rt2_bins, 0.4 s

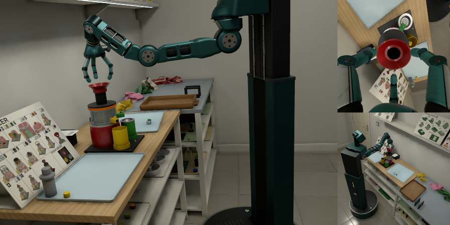R 637 -197 1111, 0 0 -100, -17 99 0, 87, tips 0 -52 152, 45 26 153, -45 26 152. Base. Camera 659 1332 1320, -21 -94 -26, -97 24 -9

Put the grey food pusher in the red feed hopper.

0 128 128 143 128 128 128 156 128 142 128 117 121 128 139 121 128 128 128 128
